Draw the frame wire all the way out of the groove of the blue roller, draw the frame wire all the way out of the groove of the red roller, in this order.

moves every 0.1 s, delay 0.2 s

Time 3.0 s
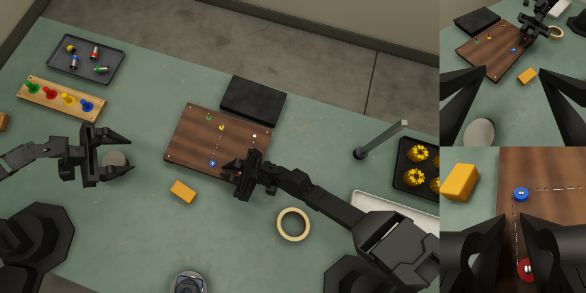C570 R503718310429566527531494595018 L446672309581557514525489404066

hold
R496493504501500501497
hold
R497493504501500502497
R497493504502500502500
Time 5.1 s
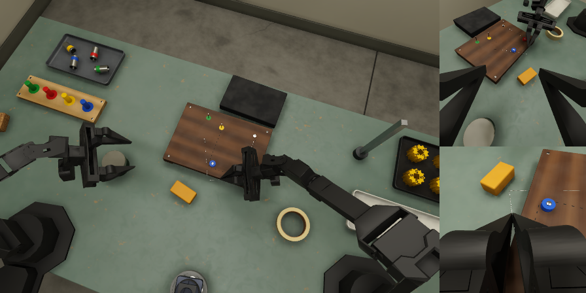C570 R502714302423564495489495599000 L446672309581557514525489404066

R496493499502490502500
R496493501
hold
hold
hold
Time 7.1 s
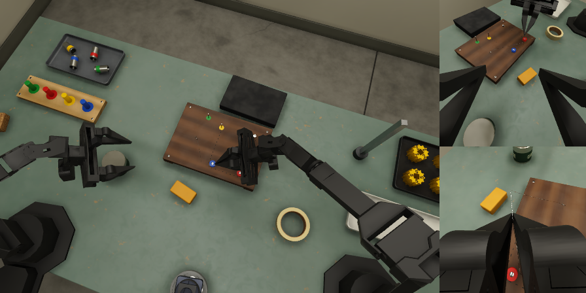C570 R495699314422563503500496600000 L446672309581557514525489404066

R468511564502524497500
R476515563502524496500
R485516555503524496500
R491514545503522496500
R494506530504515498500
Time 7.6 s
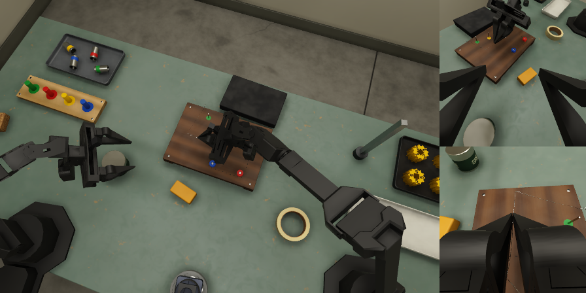C570 R485707337432568527535498594000 L446672309581557514525489404066

hold
hold
hold
hold
hold
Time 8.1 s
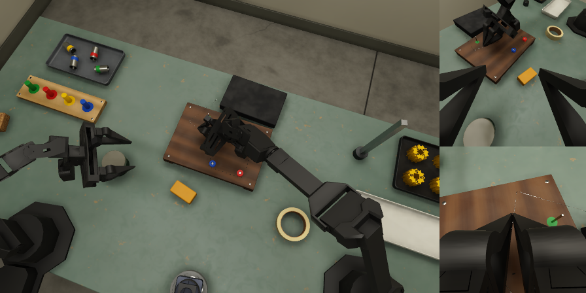C570 R484712343438570537547495588000 L446672309581557514525489404066

R496486504502501502540
R496483504502501502540
R497475502502501502540
R499464499503500502532
R505446492504499503500
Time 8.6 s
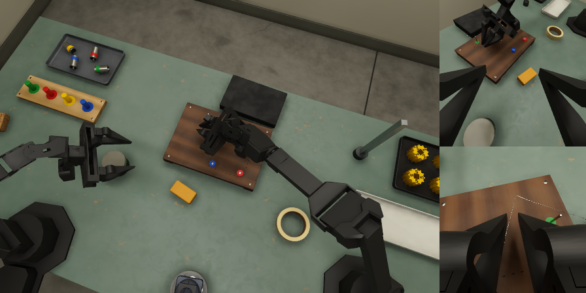C570 R485712343439570537548495588023 L446672309581557514525489404066

R513426484505499505500
R524419474506499507500
R533425467506500507500
R537439466505500507500
R535451470504501506500
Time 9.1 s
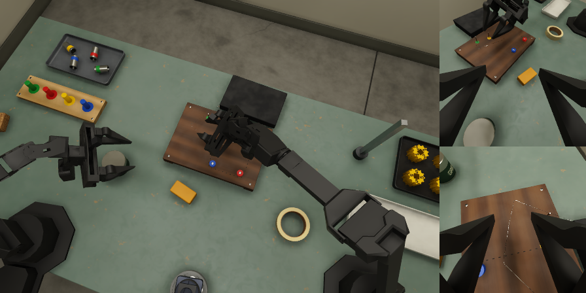C570 R491696336437568537546494589046 L446672309581557514525489404066

R525465479
hold
R506480496
hold
hold
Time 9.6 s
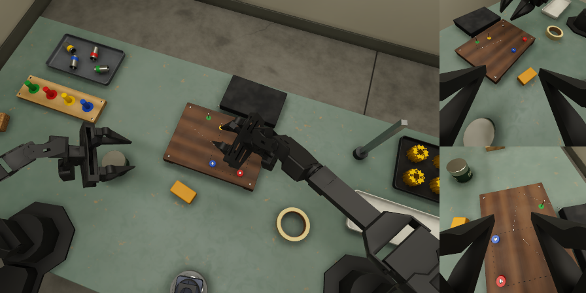C570 R500688327435566538547495588046 L446672309581557514525489404066

hold
hold
hold
hold
hold
hold
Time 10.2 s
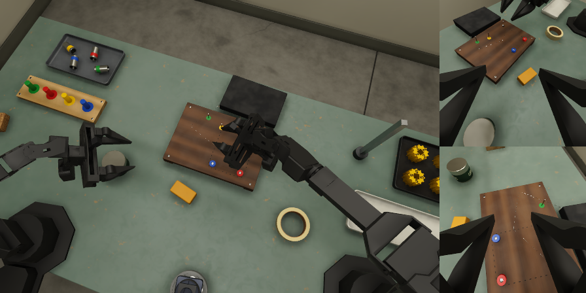C570 R500688327435566538547495588046 L446672309581557514525489404066

hold
hold
hold
hold
hold
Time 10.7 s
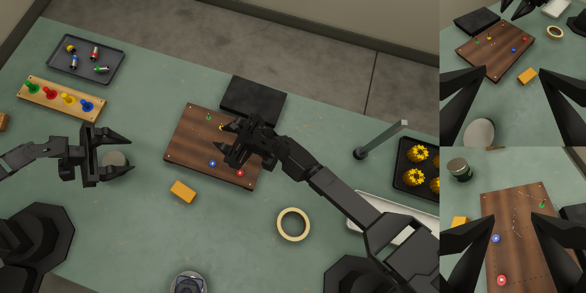C570 R500688327435566538547495588046 L446672309581557514525489404066

hold
hold
hold
hold
hold
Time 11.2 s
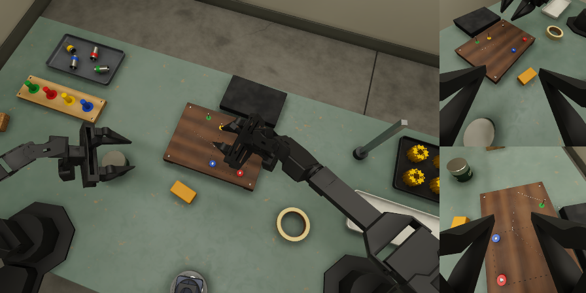C570 R500688327435566538547495588046 L446672309581557514525489404066

hold
hold
hold
hold
hold
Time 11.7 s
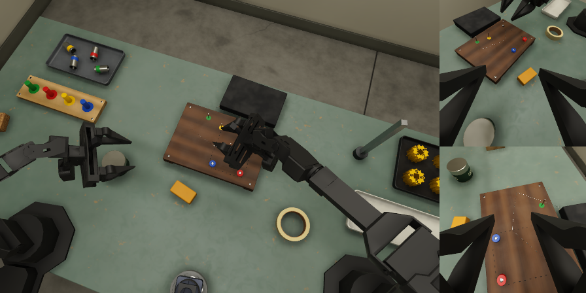C570 R500688327435566538547495588046 L446672309581557514525489404066

hold
hold
hold
hold
hold
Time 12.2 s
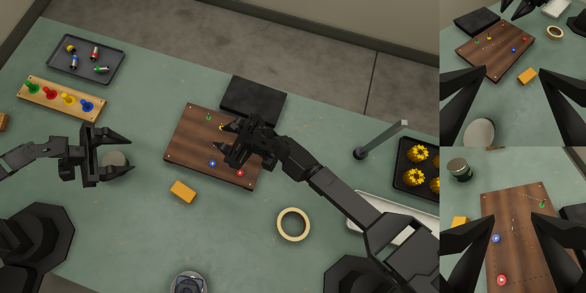C570 R500688327435566538547495588046 L446672309581557514525489404066

done
